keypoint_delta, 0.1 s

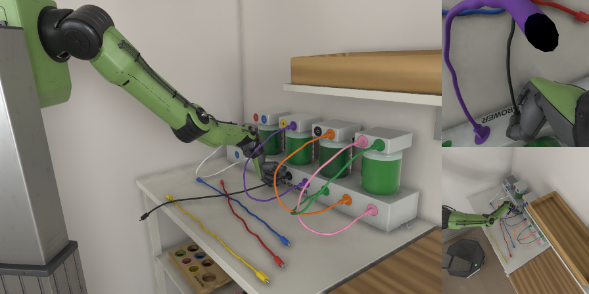R 203 461 1122, 91 38 -19, -27 87 42, 14, tips 17 27 107, 17 67 107, 6 44 74, -10 40 66. Base. Camera 508, -2 28 96, 100 6 0

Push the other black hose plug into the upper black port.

R490489501499499500500499500t500499500i500500500m500500500r500500500 B500500500
